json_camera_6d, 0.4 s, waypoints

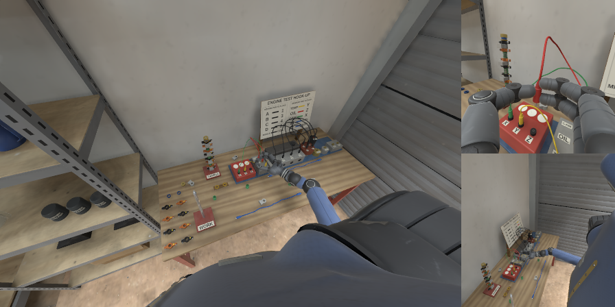R 181 27 1021, -76 -49 43, 65 -58 49, 5, tips 0 -15 158, 15 11 159, -15 13 160. Base. Camera 1012, 0 -66 -75
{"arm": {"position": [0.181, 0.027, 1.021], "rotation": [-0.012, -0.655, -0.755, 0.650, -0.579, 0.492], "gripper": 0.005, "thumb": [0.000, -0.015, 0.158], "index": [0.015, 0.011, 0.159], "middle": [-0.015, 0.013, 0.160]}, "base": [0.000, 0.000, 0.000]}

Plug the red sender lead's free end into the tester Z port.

{"arm": {"position": [0.157, 0.076, 1.096], "rotation": [-0.027, -0.641, -0.767, 0.714, -0.550, 0.434], "gripper": 0.000, "thumb": [0.000, -0.001, 0.149], "index": [0.015, 0.000, 0.153], "middle": [-0.015, 0.000, 0.153]}, "base": [0.000, 0.000, 0.000]}
